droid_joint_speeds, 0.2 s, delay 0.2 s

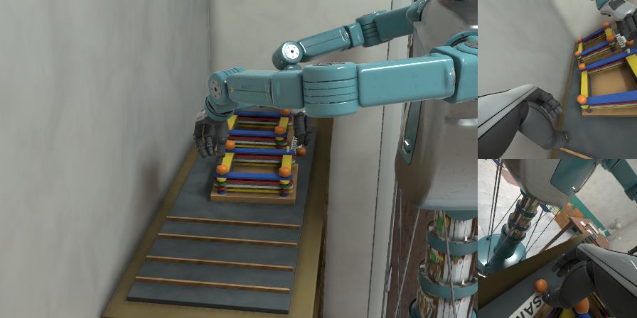R joints 54 58 -65 98 105 -72 -79, 384 -245 65, 1 0 -100, -29 96 0, 39, tips 15 20 125, 24 74 126, 6 74 125. L joints 96 34 -105 84 95 -40 -2, 564 109 159, -1 0 -100, -64 77 0, 36, tips 15 -21 124, 24 -72 126, 6 -72 125. Torso joints 388. Base. Camera 317 1619 834, 11 -91 -41, -99 -12 -1

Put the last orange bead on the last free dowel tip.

[-0.01, 0.00, 0.00, -0.01, 0.00, 0.00, -0.01, 0.59, 0.000, 0.000, 0.000, 0.000, 0.000, 0.000, 0.000, 0.000, 0.000, 0.00, 0.00, 0.00, 0.00, 0.00, 0.00, 0.00, 0.63, 0.000, 0.000, 0.000, 0.000, 0.000, 0.000, 0.000, 0.000, 0.000, 0.000, 0.000, 0.000, 0.00]
